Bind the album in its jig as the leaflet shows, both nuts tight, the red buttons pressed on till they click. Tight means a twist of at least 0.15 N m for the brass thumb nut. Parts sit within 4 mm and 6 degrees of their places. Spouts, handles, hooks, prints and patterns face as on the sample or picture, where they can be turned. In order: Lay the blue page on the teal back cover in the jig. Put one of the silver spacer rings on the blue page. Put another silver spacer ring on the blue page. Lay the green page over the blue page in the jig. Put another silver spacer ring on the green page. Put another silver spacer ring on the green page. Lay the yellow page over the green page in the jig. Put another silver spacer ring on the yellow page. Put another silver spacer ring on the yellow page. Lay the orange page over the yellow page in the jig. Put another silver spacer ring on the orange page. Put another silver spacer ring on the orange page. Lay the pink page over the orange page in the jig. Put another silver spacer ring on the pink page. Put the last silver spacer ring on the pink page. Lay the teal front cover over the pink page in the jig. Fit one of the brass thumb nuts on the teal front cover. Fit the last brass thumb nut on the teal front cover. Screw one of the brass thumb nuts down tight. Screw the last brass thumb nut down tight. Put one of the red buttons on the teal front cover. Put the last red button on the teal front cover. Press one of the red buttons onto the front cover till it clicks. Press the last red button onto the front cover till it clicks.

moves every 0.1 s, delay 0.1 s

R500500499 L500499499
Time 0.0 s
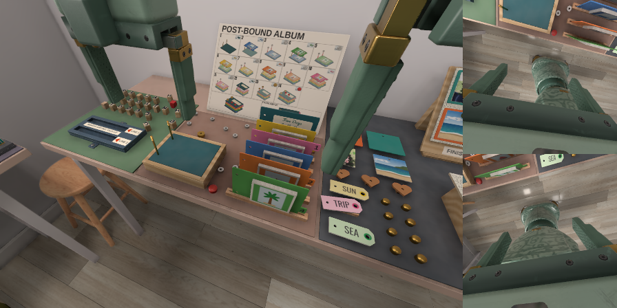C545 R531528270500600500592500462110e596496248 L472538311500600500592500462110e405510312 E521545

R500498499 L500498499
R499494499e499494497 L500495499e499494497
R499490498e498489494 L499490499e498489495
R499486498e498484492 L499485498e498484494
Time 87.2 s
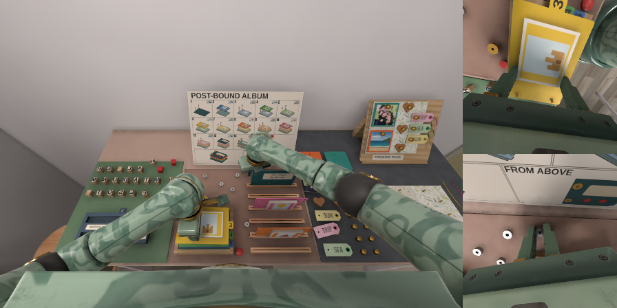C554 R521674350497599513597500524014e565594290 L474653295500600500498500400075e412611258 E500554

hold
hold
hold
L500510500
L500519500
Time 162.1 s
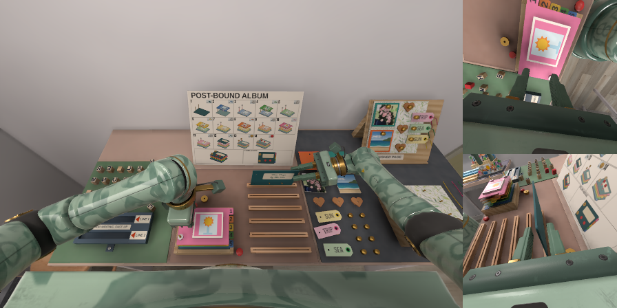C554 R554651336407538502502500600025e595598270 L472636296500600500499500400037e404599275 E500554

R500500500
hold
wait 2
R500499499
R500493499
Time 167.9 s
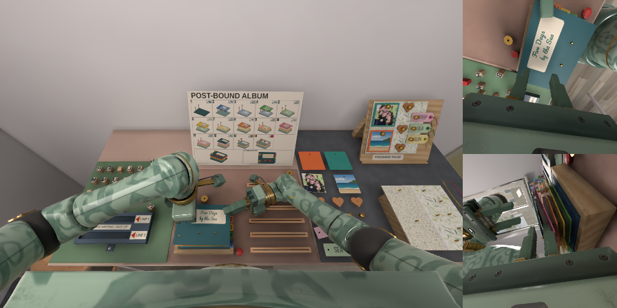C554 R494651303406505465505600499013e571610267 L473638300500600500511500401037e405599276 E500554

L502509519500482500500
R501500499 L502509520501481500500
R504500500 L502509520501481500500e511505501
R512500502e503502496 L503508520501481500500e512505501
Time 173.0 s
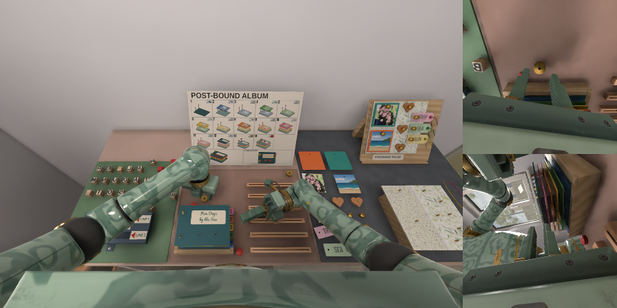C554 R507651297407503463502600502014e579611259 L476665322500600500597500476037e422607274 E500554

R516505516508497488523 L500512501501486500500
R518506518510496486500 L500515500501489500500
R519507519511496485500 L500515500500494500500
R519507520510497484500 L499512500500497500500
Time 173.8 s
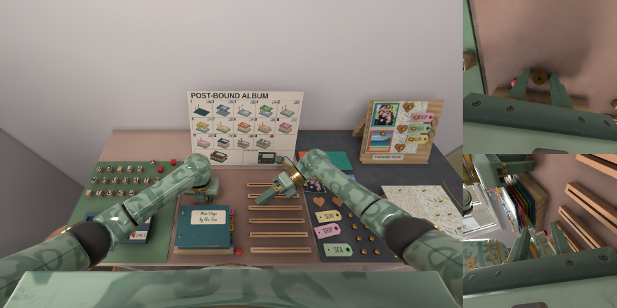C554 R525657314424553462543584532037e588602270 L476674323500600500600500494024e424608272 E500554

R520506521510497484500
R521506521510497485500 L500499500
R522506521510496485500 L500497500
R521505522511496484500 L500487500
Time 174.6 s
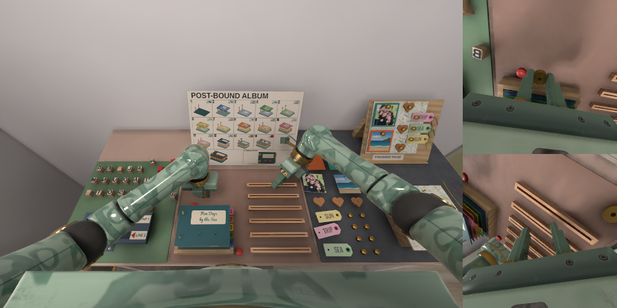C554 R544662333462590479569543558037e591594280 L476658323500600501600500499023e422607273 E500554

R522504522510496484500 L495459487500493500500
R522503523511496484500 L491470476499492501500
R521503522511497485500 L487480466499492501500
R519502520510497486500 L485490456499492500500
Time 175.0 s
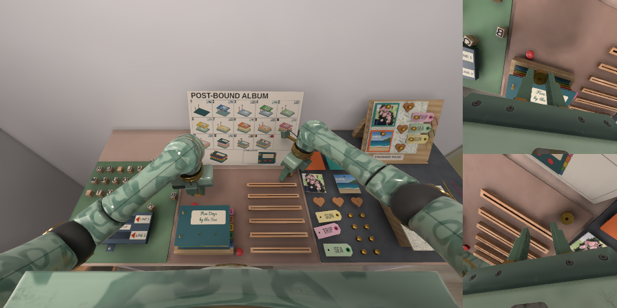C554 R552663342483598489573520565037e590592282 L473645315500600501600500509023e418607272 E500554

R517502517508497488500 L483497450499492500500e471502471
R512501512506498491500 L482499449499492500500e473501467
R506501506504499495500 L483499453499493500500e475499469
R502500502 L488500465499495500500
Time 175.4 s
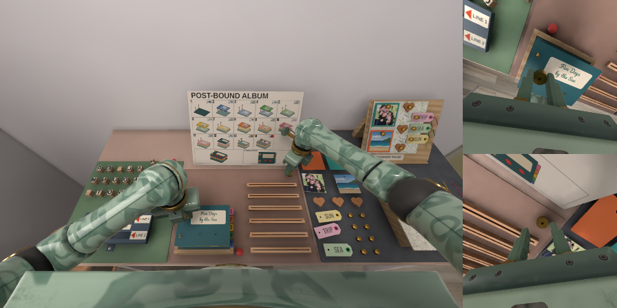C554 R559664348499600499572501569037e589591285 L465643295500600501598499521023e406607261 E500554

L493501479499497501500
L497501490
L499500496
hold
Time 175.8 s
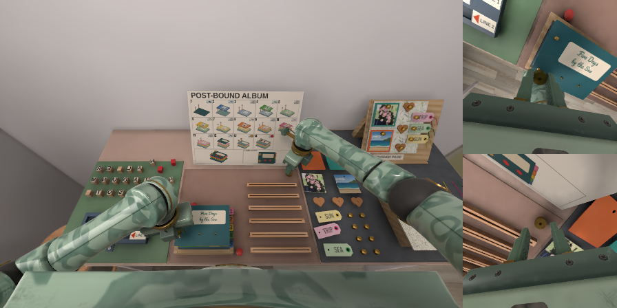C554 R559664348500600500572500569037e589591284 L462643287500600500597500524023e400606254 E500554

hold
R501505500500502500500 L500503499
R501511500500503500500 L500506498
R500515499500504500500 L500509497
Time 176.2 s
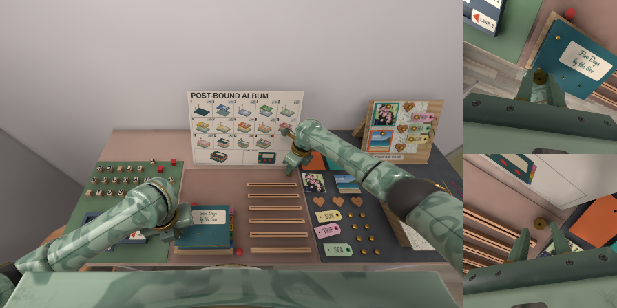C554 R559667348500600500574500567037e588592285 L462644287500600500597501524023e400607253 E500554

R500517499500503500500 L499511496
R500515500500502500500 L499509498
R501511500 L500507499
R500505500 L501505500
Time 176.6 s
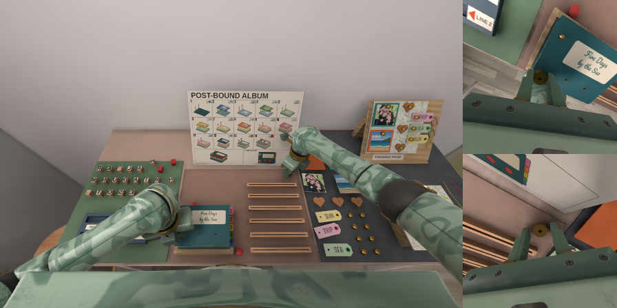C554 R560673348500600500576500565037e585593285 L462648286499600500597501524023e400607250 E500554

L500504500
R500500500 L500502499
hold
hold
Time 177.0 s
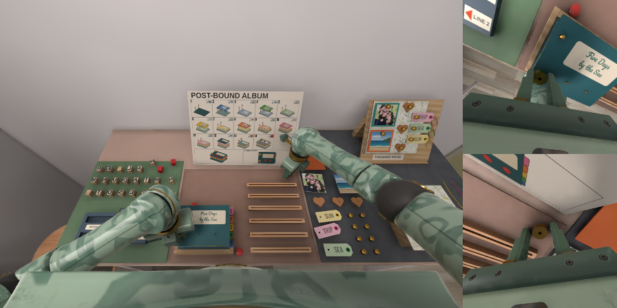C554 R560674348500600500576500565037e584593285 L462650286500600500597500524023e401608250 E500554

R500499500500500500463
hold
hold
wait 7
L500501500
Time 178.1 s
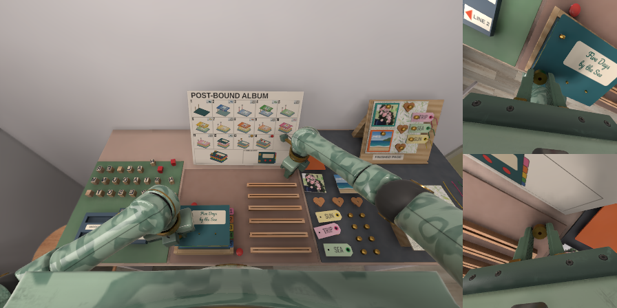C554 R560674348500600500576500565024e584593285 L462650286500600500597500524023e400608250 E500554

L500502500
L500504499
L500504499
L500503500500502499500
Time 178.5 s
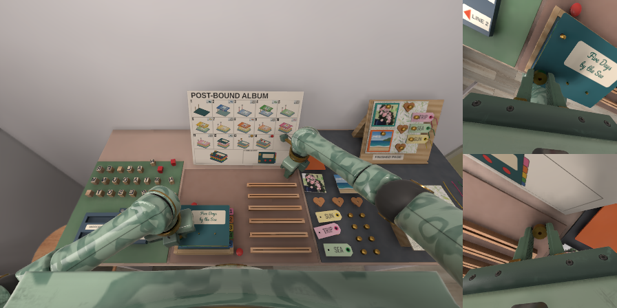C554 R560674348500600500576500565024e584593285 L462651286500600500597500524023e401608249 E500554

L500502500500507500500
L500502500500523500500
L500502500500539500500e495495507
L500502500500549500500
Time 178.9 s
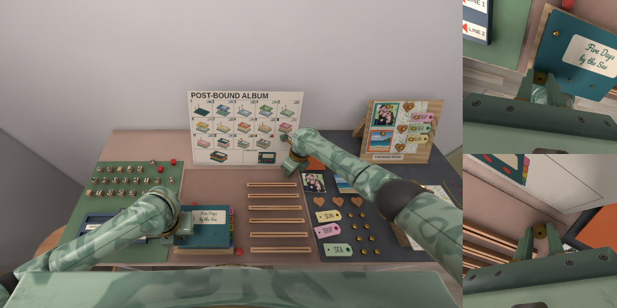C554 R560674348500600500576500565024e584593285 L462651286500600500600500492023e399606251 E500554

L500502500499553500500
L500502500499555500500
L500502500499556500500e494494510
L500502500499556500500
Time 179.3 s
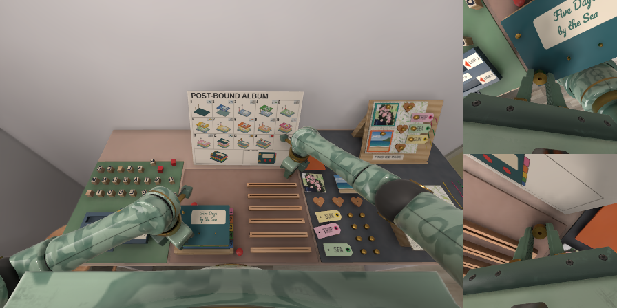C554 R560674348500600500576500565024e584593285 L462651286500600500563500422023e396603256 E500554

L499502500499555500500
L499502500499555500500
L499502500499556500500
L499502500499556500500
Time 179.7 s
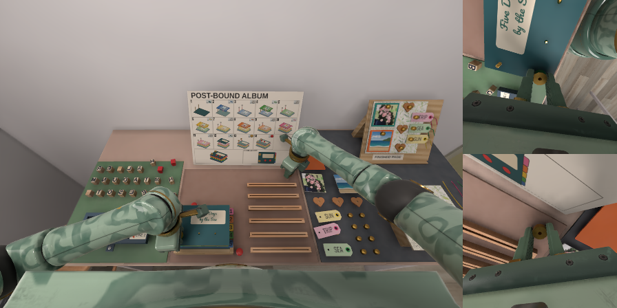C554 R560674348500600500576500565024e584593285 L462651286500600500496500400023e394601260 E500554

L499502500499556500500e497495507
L499502500499556500500
L499502500499555500500
L499502500499556500500
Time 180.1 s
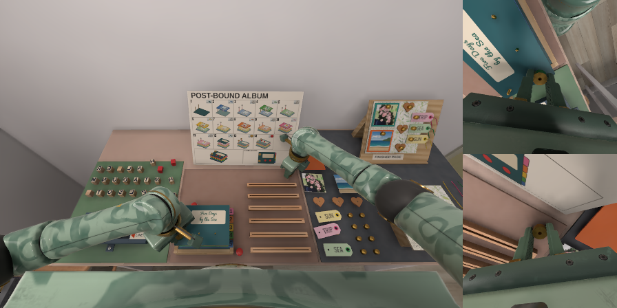C554 R560674348500600500576500565024e584593285 L462651286500600500423500436022e393598264 E500554

L499502500499556500500
L499502499499555500500
L499502499499555500500e498495505
L499501500499556500500
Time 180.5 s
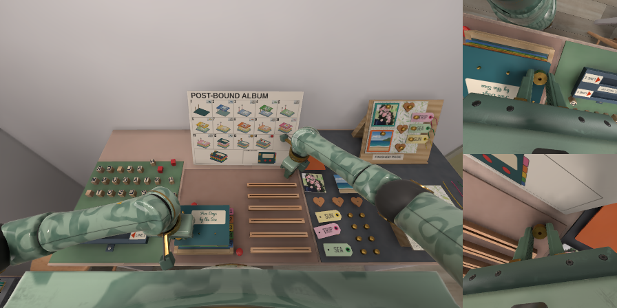C554 R560674348500600500576500565024e584593285 L462651286500600500401500513022e391595268 E500554

L499501500499556500500
L499501500499556500500
L499501500499556500500
L498501500499554500500e498496505
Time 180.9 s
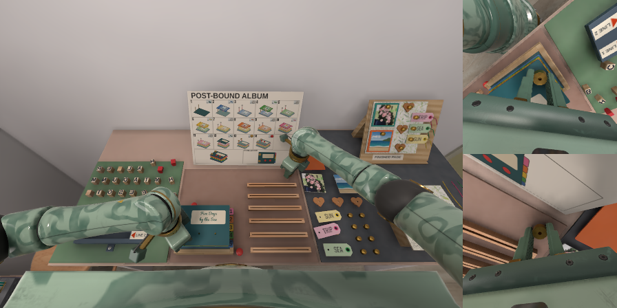C554 R560674348500600500576500565024e583593285 L462651286500600501452500588022e391591272 E500554

L498501500499550500500
L499501500499538500500
L499501500499524500500
L499501500499511500500
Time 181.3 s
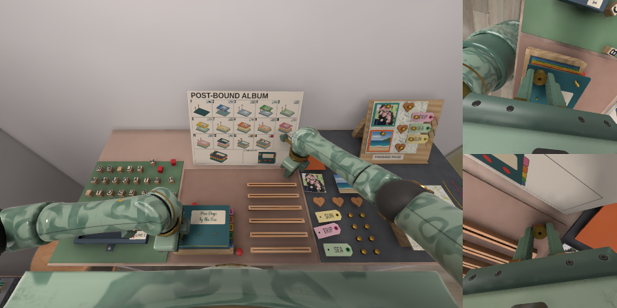C554 R560674348500600500576500565024e584593285 L462651286500600501504499600022e391590274 E500554

hold
hold
L499501500500500500511
L499501500500497500500
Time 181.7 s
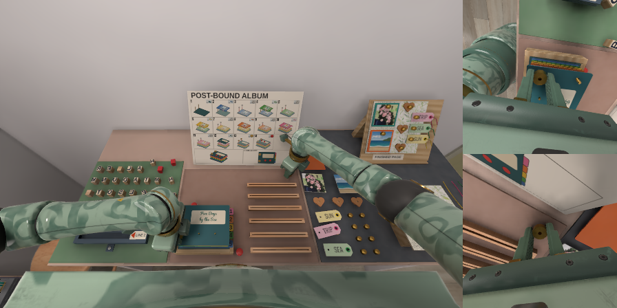C554 R560674348500600500576500565024e584593285 L462651286500600500510500600023e390590274 E500554

L499501499499483500500
L500500499500467500500
L500500500500455501500
L500499500500448501500
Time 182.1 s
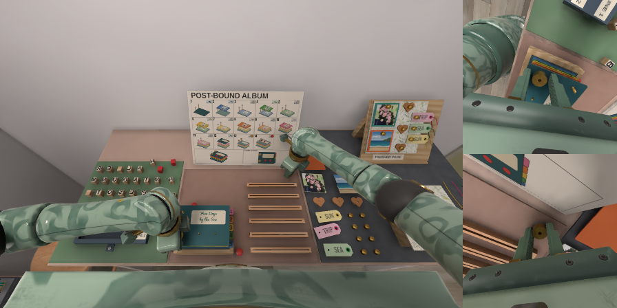C554 R560674348500600500576500565024e584593285 L462652286500600500467500594033e391591273 E500554

L500499500501445500500e501507490
L500500499501445500500
L500500499501445501500
L500500500501445501500
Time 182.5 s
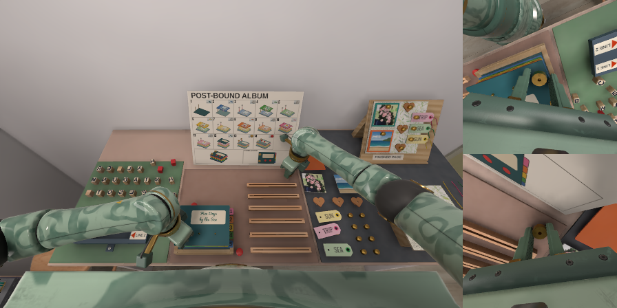C554 R560674348500600500576500565024e584593285 L462652286500600500412500548033e391593270 E500554

L500500500501445500500
L500500500500445500500e503508490
L500499500500445501500
L501500499501445501500
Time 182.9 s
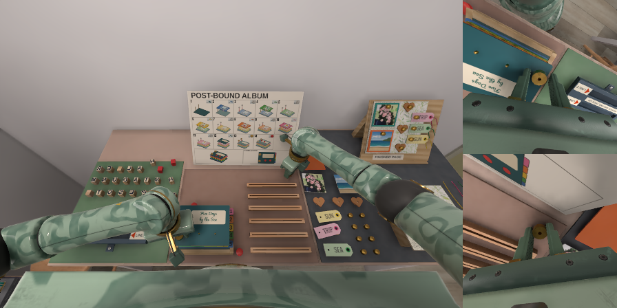C554 R560674348500600500576500565024e584593285 L462652286500600500405500468033e392596266 E500554

L501500499501445500500
L500500500501445500500
L500499500500445501500e505508489
L500499500500445501500
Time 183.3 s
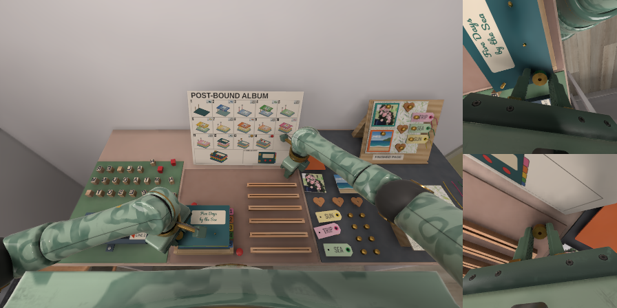C554 R560674348500600500576500565024e584593285 L462652286500600500460500408033e393598263 E500554

L500500499501446500500
L500500499501446500500
L500500500500445501500
L500500500500445501500e507509489
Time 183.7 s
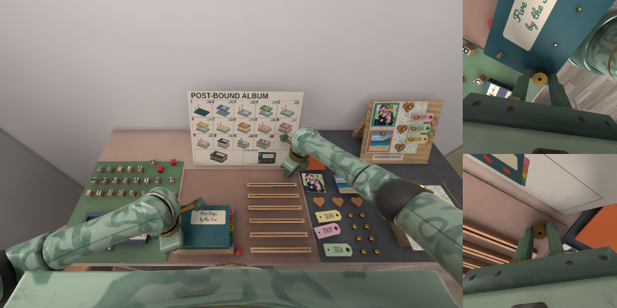C554 R560674348500600500576500565024e584593285 L462652286500600500540500408033e395602258 E500554

L501500499501445500500
L500500499501445500500
L500499500500445500500
L500499500500445501500e510509487
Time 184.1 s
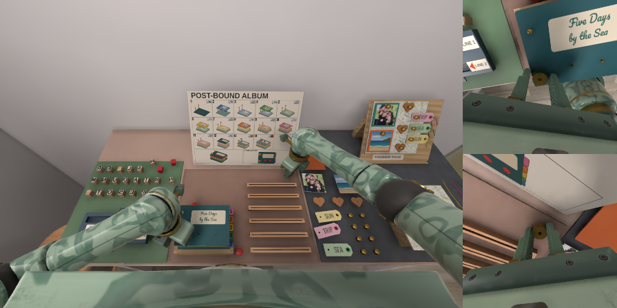C554 R560674348500600500576500565024e584593285 L462652286500600500595500468033e397605253 E500554

L501500500501445501500
L501500499501447500500
L500500499500457500500
L500500500500469500467
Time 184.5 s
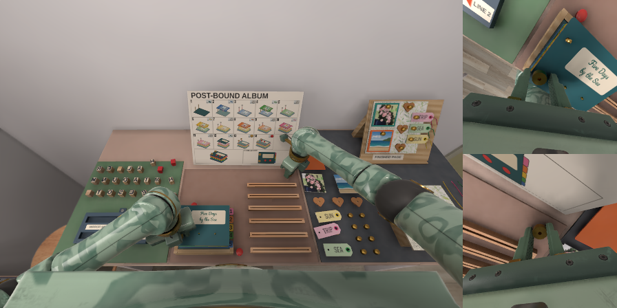C554 R560674348500600500576500565024e584593285 L462652286500600500589500545033e401608247 E500554

L500500500501484500500
L500499500501499500500
L500499500500518500500
L500499500500534500500
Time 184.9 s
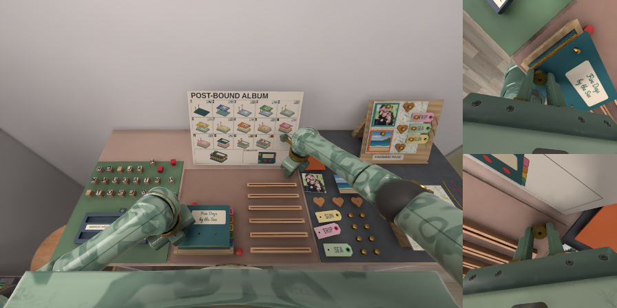C554 R560674348500600500576500565024e584593285 L462652286500600500581500558023e403609245 E500554

L500499499500545500500
L500499499499552500500e492493512
L500499500499555500500
L499500500499555500500
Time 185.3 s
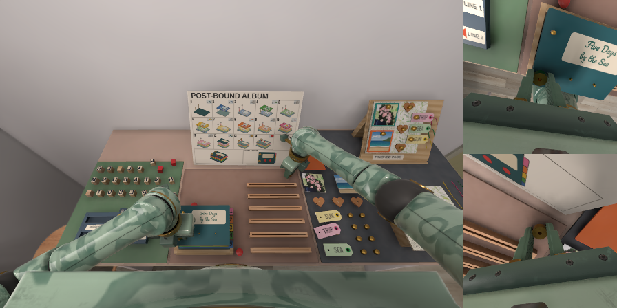C554 R560674348500600500576500565024e584593285 L462652286500600500600500492023e399607250 E500554

L499500499499555500500
L499499499499555500500
L500499499499555500500
L500499499499555500500e495494510
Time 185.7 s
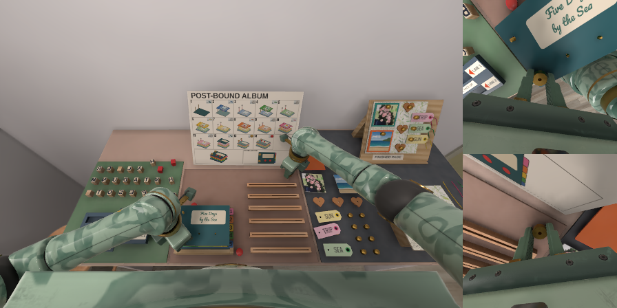C554 R560674348500600500576500565024e584593285 L462652286500600500553500415022e395602257 E500554

L500499500499555499500
L499499499499555499500
L499500499499555500500
L500500500499555500500
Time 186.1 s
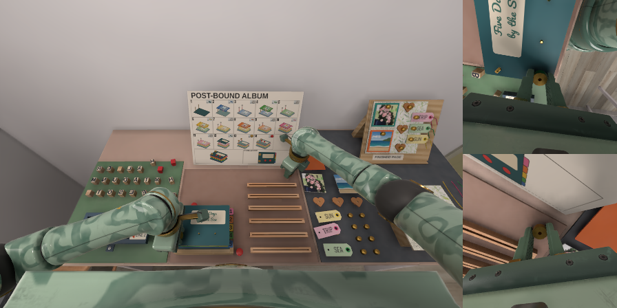C554 R560674348500600500576500565024e584593285 L462652286500600500483500401022e394600260 E500554

L500499500499555500500e498495508
L500499500499555500500
L500500499499555500500
L499500499499555500500
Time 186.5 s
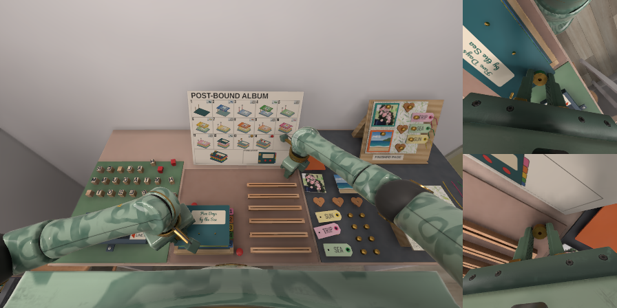C554 R560674348500600500576500565024e584593285 L462652286500600500411500455022e392597265 E500554

L499499500499555500500
L499499500499555500500
L500499500500555500500
L500499499499555500500e499496506
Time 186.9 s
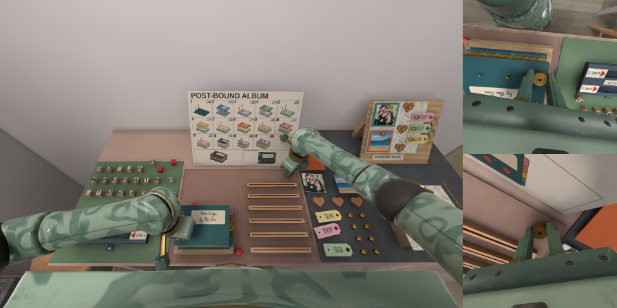C554 R560674348500600500576500565024e584593285 L462652286500600500406500535022e391593270 E500554

L500499499499555500500
L500499499499555499500
L500499500499555499500
L500499500499553500500
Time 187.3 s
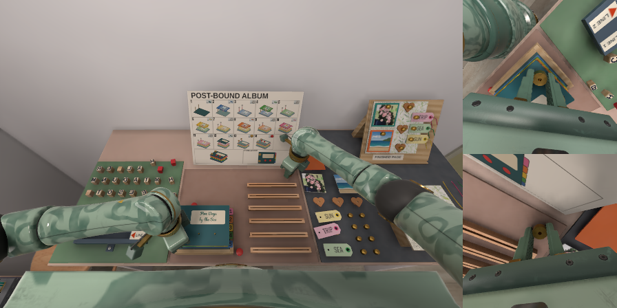C554 R560674348500600500576500565024e584593285 L462652286500600500453500588022e391592272 E500554

L500499500499543500500
L499499499499530500500
L499500499499516500500
hold
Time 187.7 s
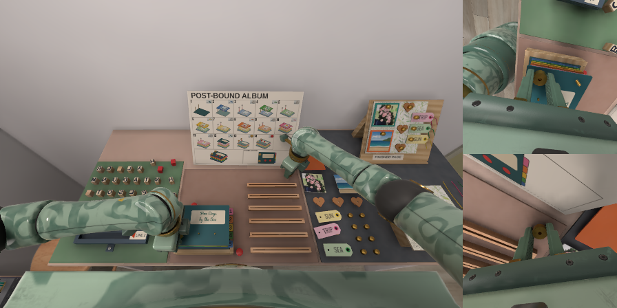C554 R559674348500600500576500565024e584593285 L462652286500600500508500600022e390589274 E500554

L500500499500501500500
hold
hold
L500499500499499500511
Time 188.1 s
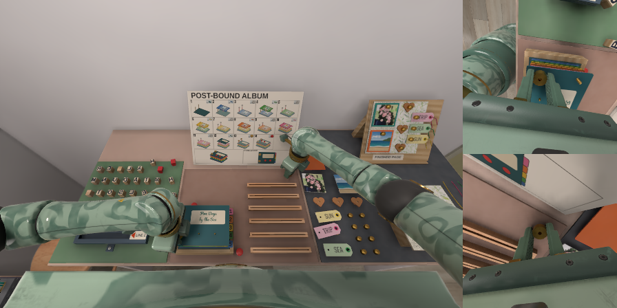C554 R560674348500600500576500565024e584593285 L462652286500600501511499599022e391589275 E500554

L500499500499496500500
L500499500500482500500e500504495
L500500499500467500500
L500500499500455500500
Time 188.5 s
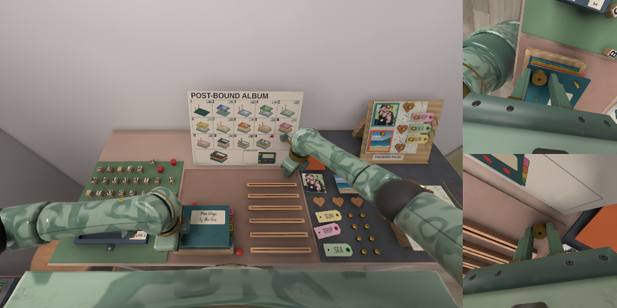C554 R560674348500600500576500565024e584593285 L462652286500600500484500599033e391591273 E500554

L500500500501448501500
L500500500501446501500
L500500499501445500500
L500499500501445500500e501508490
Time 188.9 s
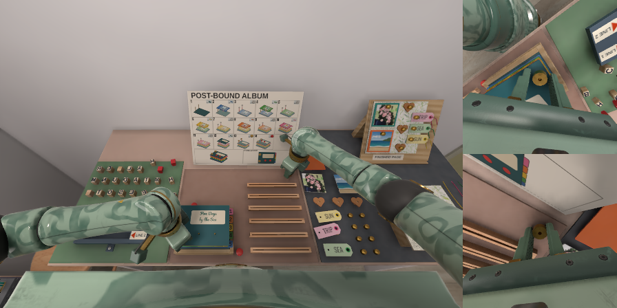C554 R560674348500600500576500565024e584593285 L462652286500600500425500566033e391592271 E500554

L500499500500445500500
L500500499500445500500
L500500499501445501500
L500500500501445501500
